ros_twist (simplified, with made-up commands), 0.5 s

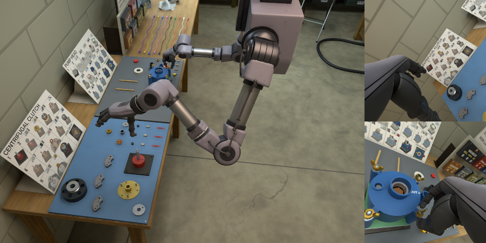R 471 -433 124, 0 0 -100, 85 -52 0, 10, tips 15 29 124, 22 64 125, 5 44 74, -11 40 66, -27 38 59. L 522 386 407, 26 20 -94, -95 24 -21, 96, tips 15 12 123, 26 -105 124, 5 -106 125, -16 -106 122, -40 -102 103. Base. Camera 189 1137 1213, 9 -71 -70, -99 -13 0

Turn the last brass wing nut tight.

right_twist: {linear: {x: 0.000, y: 0.000, z: 0.000}, angular: {x: 0.00, y: 0.00, z: 0.00}}
right_gripper: {position: 0.002}
right_thumb: {thumb_x: 0.001, thumb_y: 0.008, thumb_z: 0.000}
right_index: {index_x: -0.001, index_y: -0.015, index_z: 0.001}
right_middle: {middle_x: 0.000, middle_y: 0.000, middle_z: 0.000}
right_ring: {ring_x: 0.000, ring_y: 0.000, ring_z: 0.000}
right_little: {little_x: 0.000, little_y: 0.000, little_z: 0.000}
left_twist: {linear: {x: 0.000, y: 0.000, z: 0.000}, angular: {x: 0.00, y: 0.00, z: 0.00}}
left_gripper: {position: 0.096}
left_thumb: {thumb_x: 0.000, thumb_y: 0.000, thumb_z: 0.000}
left_index: {index_x: 0.000, index_y: 0.000, index_z: 0.000}
left_middle: {middle_x: 0.000, middle_y: 0.000, middle_z: 0.000}
left_ring: {ring_x: 0.000, ring_y: 0.000, ring_z: 0.000}
left_little: {little_x: 0.000, little_y: 0.000, little_z: 0.000}
cmd_vel: {linear: {x: 0.000, y: 0.000}, angular: {z: 0.000}}
